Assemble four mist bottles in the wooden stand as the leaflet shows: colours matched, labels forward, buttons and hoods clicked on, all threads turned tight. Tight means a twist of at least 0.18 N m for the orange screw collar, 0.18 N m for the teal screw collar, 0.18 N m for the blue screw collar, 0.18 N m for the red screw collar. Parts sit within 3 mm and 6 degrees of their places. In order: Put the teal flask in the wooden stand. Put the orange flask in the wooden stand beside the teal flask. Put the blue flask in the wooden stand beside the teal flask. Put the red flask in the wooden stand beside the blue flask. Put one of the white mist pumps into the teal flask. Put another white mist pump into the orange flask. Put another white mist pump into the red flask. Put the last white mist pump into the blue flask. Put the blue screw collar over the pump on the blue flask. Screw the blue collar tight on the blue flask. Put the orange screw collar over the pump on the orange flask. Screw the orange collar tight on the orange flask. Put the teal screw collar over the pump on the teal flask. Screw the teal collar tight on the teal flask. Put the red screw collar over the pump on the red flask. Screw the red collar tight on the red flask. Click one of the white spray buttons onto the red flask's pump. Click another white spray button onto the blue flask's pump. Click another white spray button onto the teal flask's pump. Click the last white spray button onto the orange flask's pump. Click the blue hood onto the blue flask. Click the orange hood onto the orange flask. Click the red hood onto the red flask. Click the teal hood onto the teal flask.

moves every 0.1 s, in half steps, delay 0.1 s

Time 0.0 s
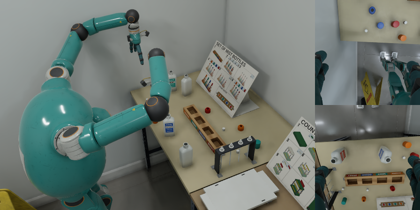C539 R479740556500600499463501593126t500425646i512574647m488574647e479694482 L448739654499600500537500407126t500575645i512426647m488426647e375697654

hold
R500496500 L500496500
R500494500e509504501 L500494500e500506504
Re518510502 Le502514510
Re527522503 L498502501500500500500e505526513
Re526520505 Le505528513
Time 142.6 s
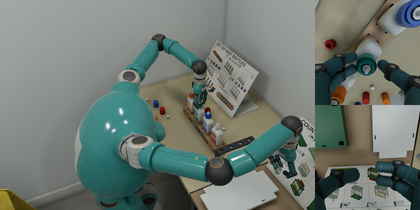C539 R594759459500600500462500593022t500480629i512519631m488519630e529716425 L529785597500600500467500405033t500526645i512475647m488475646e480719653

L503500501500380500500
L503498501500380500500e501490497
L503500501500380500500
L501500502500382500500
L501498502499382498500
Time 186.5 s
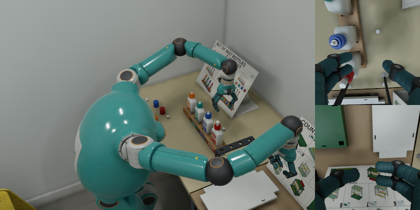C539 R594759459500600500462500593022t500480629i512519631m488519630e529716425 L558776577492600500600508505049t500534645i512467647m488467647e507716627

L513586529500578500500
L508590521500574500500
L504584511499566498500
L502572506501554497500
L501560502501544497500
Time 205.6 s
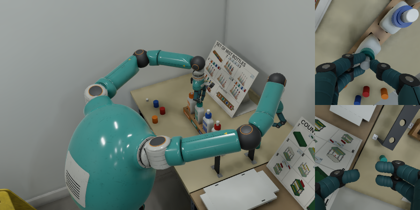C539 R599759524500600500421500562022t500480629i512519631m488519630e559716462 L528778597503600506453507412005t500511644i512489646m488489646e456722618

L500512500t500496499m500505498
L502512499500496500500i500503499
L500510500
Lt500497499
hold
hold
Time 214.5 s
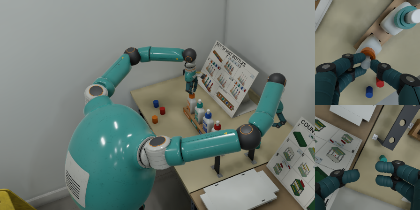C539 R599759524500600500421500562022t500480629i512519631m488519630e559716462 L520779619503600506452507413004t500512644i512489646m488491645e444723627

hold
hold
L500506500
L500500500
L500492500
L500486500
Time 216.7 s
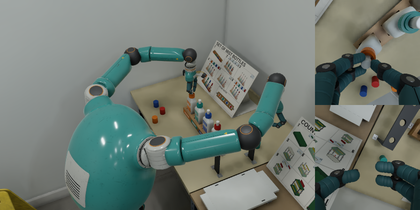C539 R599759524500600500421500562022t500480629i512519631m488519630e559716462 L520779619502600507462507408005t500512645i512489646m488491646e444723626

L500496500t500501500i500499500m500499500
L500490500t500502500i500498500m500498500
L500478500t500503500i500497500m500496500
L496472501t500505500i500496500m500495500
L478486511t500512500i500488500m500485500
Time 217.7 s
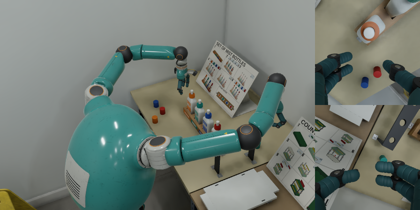C539 R599759524500600500421500562022t500480629i512519631m488519630e559716462 L506779625502600506462507408053t500536645i512466647m488466646e431722632

L413546542
L413548542498498501500
L415548541
L416548539498498501500
L422548537
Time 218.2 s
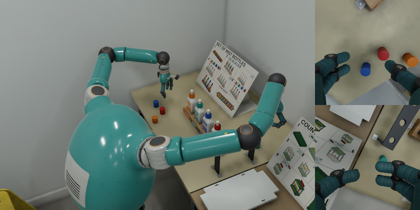C539 R599759524500600500421500562022t500480629i512519631m488519630e559716462 L481793638502600505464506407057t500537645i512463646m488463646e403725637

L431548533
L451540523
L471530513501498502500
L487518505
hold
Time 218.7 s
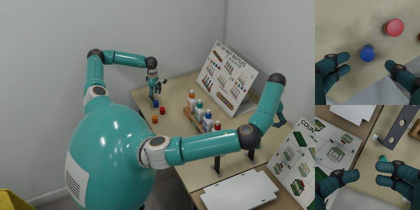C539 R599759524500600500421500562022t500480629i512519631m488519630e559716462 L467804644501600505465505407057t500537645i512463646m488463646e394727636

L500500500
hold
L500502500t500496500i500504500m500504500
L503518501t500495500i500505500m500505500
L503536501
L500544500498500501500t500495500i500505500m500505500e510514503
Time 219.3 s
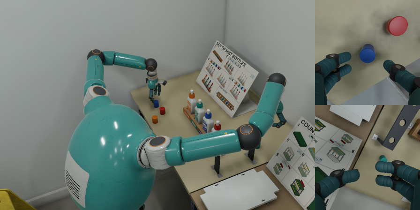C539 R599759524500600500421500562022t500480629i512519631m488519630e559716462 L467807644501600505465505407050t500534645i512466646m488466646e394728636

L500540500t500495500i500505500m500505500e511510502
L500532500i500505500
L500526500t500495500i500505500m500504500
L500518500t500495500i500505500m500504500
L501510502i500505500m500504500
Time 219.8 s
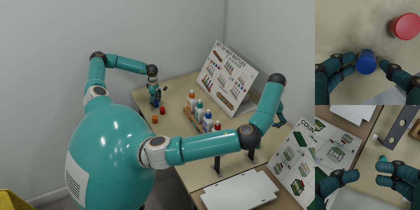C539 R599759524500600500421500562022t500480629i512519631m488519630e559716462 L467816644501600504465504407038t500528645i512473646m488472646e396731637

Lt500496500i500505500m500504500
Lt500496500i500505500m500504500
Lt500496500i500505500m500504500
Lt500498500i500501500m500504500
L500496500t500501500m500504500
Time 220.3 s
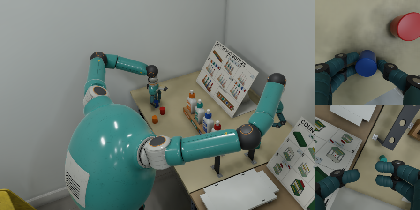C539 R599759524500600500421500562022t500480629i512519631m488519630e559716462 L467817644501600504465504407028t500523645i512478647m488478646e397732637

L501478497t500499500i500502500m500500501
L506456493500498500500t500490497i500508498m500505498
L525440475500494500500t500482494i500513496m500510497
L547434456500490500500t500481492i500515495m500513495
L563436441500488500500t500481492i500516494m500514495
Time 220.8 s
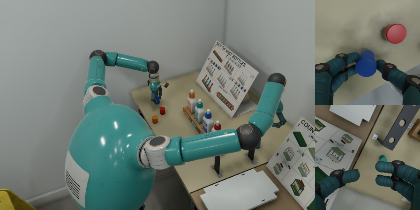C539 R599759524500600500421500562022t500480629i512519631m488519630e559716462 L471807640501600504468505406025t500521645i512479647m488479646e397729637

L569440435500488500500t500482493m500515495
L569446430500488500500t500482493i500517494
L572448431500488500500t500481493e577484494
L572450431500490500500i500517494m500515495e579480489
L571450429498490501500t500480492m500516495
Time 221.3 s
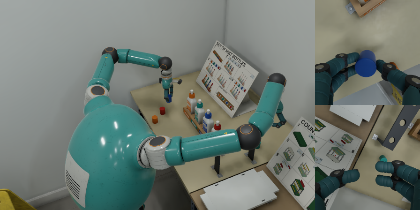C539 R599759524500600500421500562022t500480629i512519631m488519630e559716462 L491790621501600505479505402024t500520645i512479647m488479646e418725636

L572448431498488501500i500518494
L572450431500488500500
L574450431502490499500
L573450429500490500500
L573450429500490500500
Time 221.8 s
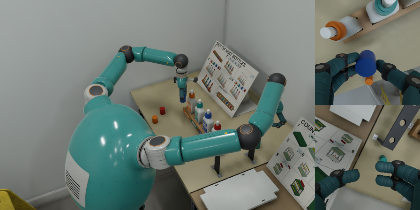C539 R599759524500600500421500562022t500480629i512519631m488519630e559716462 L511776602500600505489505401024t500520645i512480647m488480646e442720627

L571450429499488498500
L571450429499488498500
L572452431500488500500
L570458432500490500500
L565464436500490500500
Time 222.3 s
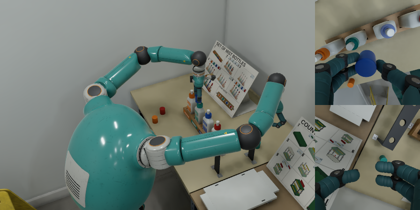C539 R599759524500600500421500562022t500480629i512519631m488519630e559716463 L530763583499600505500505400024t500520645i512480647m488480646e463714610

L550480453501492497500
L533494470501494497500
L516502485
L505500496500498500500
hold
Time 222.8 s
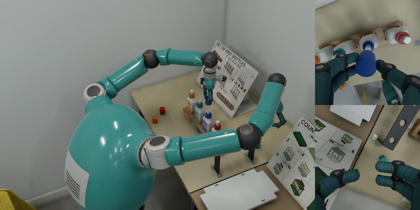C539 R599759524500600500421500562022t500480629i512519631m488519630e559716462 L538761575499600505505505400024t500520645i512480647m488480646e470713600

hold
L500520500
L500540500
L501554502e499520509
L501558502
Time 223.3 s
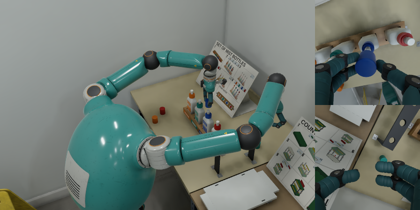C539 R599759524500600500421500562022t500480629i512519631m488519630e559716462 L538766575499600505505505400024t500520645i512480647m488480646e470715601

L500550500
L500538500
L500522500
L500510500500506500500
L500506500500534500500
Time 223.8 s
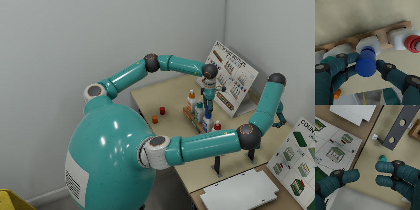C539 R599759524500600500421500562022t500480629i512519631m488519630e559716462 L538777575499600505504505400024t500520645i512480647m488480646e470720603

L499506498500566500500
L498504501500584500500
L498502501500592500500
L496502501500594500500
L496502501500592500500
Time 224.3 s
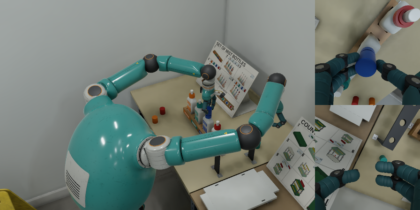C539 R599759524500600500421500562022t500480629i512519631m488519630e559716462 L538778575503600504434505425024t500520645i512480647m488480646e469722605

L499502503500592500500
L501502502500590500500
L501504502500578500500
L498506501500560500500
L498510501498534501500
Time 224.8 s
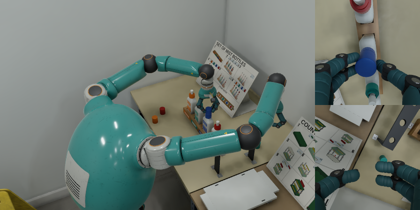C539 R599759524500600500421500562022t500480629i512519631m488519630e559716462 L538778576505600501401505489024t500520645i512480647m488480646e467724607

L500516500
L500520500
L498524501
L498524501501500502500
L500520500
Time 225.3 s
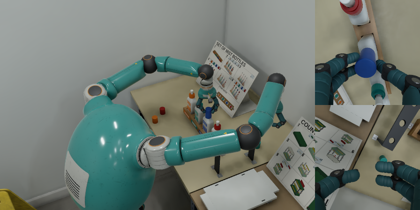C539 R599759524500600500421500562022t500480629i512519631m488519630e559716463 L538779576506600500400506495023t500520645i512480646m488480646e467724608

L500510500
L498500501
L500492500
L500486500
hold
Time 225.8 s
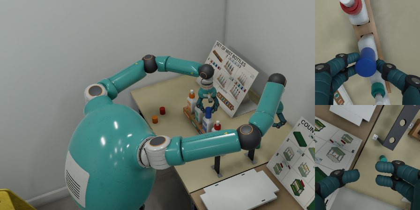C539 R599760524500600500421500562022t500480629i512519631m488519630e559716462 L538778576505600500400505495024t500520645i512479647m488480646e467724607

L500494500
hold
hold
hold
L499502498500498500500t500483494i500514495m500512496
L499506498500496500500t500486495i500512496m500510497
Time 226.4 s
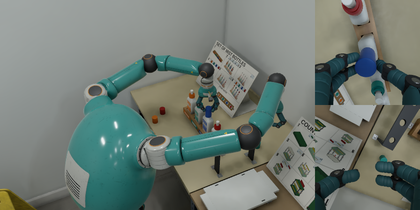C539 R599759524500600500421500562022t500480629i512519631m488519630e559716462 L538777576505600500400505494024t500520645i512479647m488479646e467723607

L500512500t500489496i500510497m500508497
L500514500t500490497i500509498m500507498
Lt500491497i500508498m500506498
Lt500492497
Li500507498m500505499
L500504500t500492498
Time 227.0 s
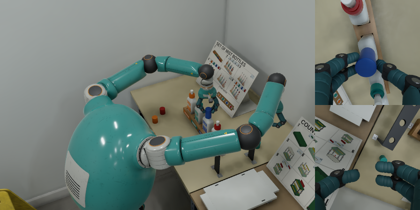C539 R599759524500600500421500562022t500480629i512519631m488519630e559716462 L538779575505600500400505493025t500521645i512479647m488479646e467724607

Lt500494498i500505498m500504499
Lt500498500i500502500m500501500
L500504500500502500500t500501500i500499500m500499500
L500500500t500502500i500498500m500498500
L500494500t500503500i500497500m500497500
L500474500t500504500i500496500m500496500
L498454501t500512500i500488500m500488500
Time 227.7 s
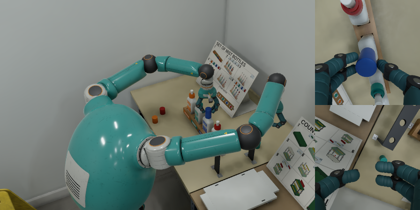C539 R599759524500600500421500562022t500480629i512519631m488519630e559716462 L538777575505600500400505494032t500525645i512476647m488476647e467723607

L489446504t500513500i500487500m500487500
L476448511
L449472524
L424500536500498500500
L411526541
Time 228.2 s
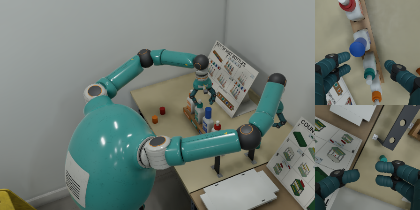C539 R599759524500600500421500562022t500480629i512519631m488519630e559716462 L527767580506600501400506493057t500537645i512464647m488463647e458718615

L407538542
L407546542e415516559
L409550542e413514551
L409552542499498503500
L410550544
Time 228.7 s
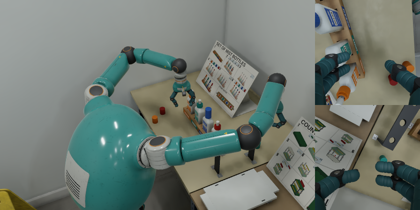C539 R599759524500600500421500562022t500480629i512519631m488519630e559716462 L502779592506600500400506492057t500538645i512463647m488463647e435723631

L409552542
L411552541
L411552541
L411554541500498500500
L416554539
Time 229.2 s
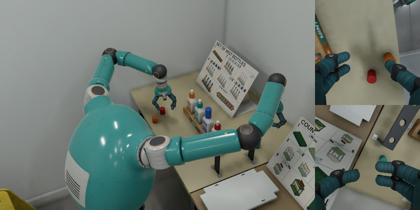C539 R599759524500600500421500562022t500480629i512519631m488519630e559716462 L480792602505600500400505492057t500538645i512463647m488463647e414727636

L428552535
L449544524
L469534514e469498497
L485518506
hold
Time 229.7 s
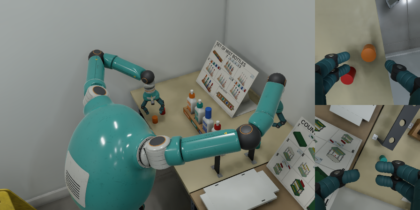C539 R599759524500600500421500562022t500480629i512519631m488519630e559716462 L465804609506600500401505491057t500538645i512463647m488463647e395728636

hold
hold
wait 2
L500520500t500495500i500505500m500505500
L500538500
L500544500501500502500t500495500i500505500m500505500
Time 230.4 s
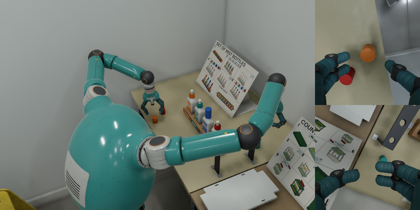C539 R599759524500600500421500562022t500480629i512519631m488519630e559716462 L465805609505600500401505491056t500537645i512464647m488464647e395729637

L502540499t500495500i500505500m500505500
L500534500t500495500i500505500m500505500
L500526500t500495500i500506500m500505500
L500516500t500495500i500506500m500505500
L500510500t500495500i500506500m500505500
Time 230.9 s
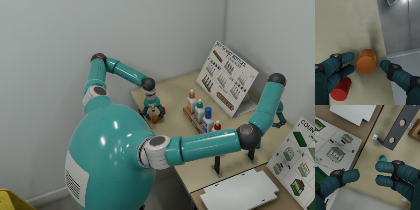C539 R599759524500600500421500562022t500480629i512519631m488519630e559716462 L465816609504600500400504491039t500529646i512472647m488472647e397735637

Lt500495500i500506500m500505500
Lt500495500i500506500m500505500
Lt500495500i500506500m500505500
Lt500495500i500506500m500505500
L500496500500498500500t500500499i500501500m500505500
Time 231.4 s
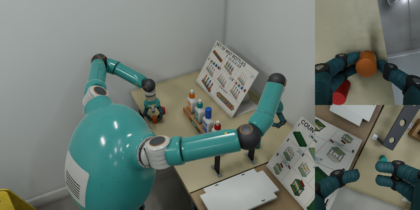C539 R599759524500600500421500562022t500480629i512519631m488519630e559716462 L465817609505600500401505491027t500523646i512479647m488478647e397735637

L501476502500494500500t500492497i500507497m500505498
L505452502500484500500t500483494i500513495m500511496
L523428504500458500500t500479492i500515494m500513495
L543416507500434500500e530468501
L562414510500424500500t500480492i500516494m500514495e552470501
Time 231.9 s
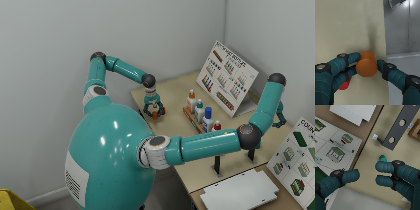C539 R599759524500600500421500562022t500480629i512519631m488519630e559716462 L469805609505600501405505469023t500521645i512481647m488480646e400729637

L574418514500422500500t500479491i500517494m500515495
L581426516500422500500
L586428516500422500500
L587432515500424500500
L589432515500426500500
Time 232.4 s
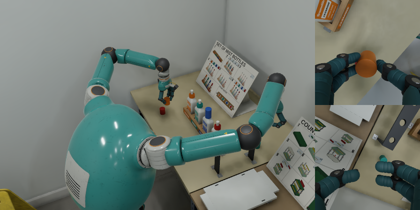C539 R599759524500600500421500562022t500480629i512519631m488519630e559716462 L490784614502600504450505414023t500521645i512481647m488480646e420724635

L588434517502426499500
L588436517502426499500e586468467
L584440517502430499500
L577444515502436499500
L558458512500450500500
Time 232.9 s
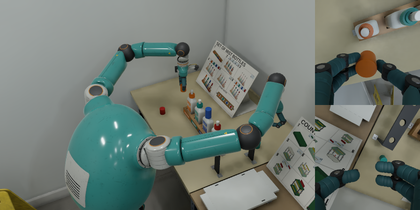C539 R599759524500600500421500562022t500480629i512519631m488519630e559716462 L511768617499600505509505401023t500521645i512481647m488480646e439718628

L540470508502466499500
L520484503502484499500
hold
hold
hold
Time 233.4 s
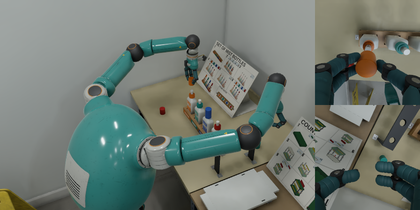C539 R599759524500600500421500562022t500480629i512519631m488519630e559716462 L520761619497600505536506407023t500521645i512481647m488480646e448715622

L501520502
L501540504
L501554504
L501556502
L500550500
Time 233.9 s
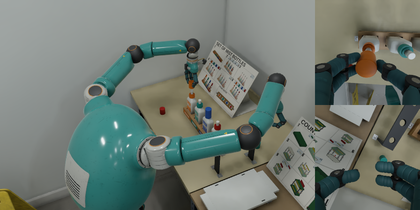C539 R599759524500600500421500562022t500480629i512519631m488519630e559716462 L521768620497600505535506407023t500521645i512481647m488480646e448718623

L500538500
L500524500
L500512500499504498500
L500506500499534498500
L500504500500566500500
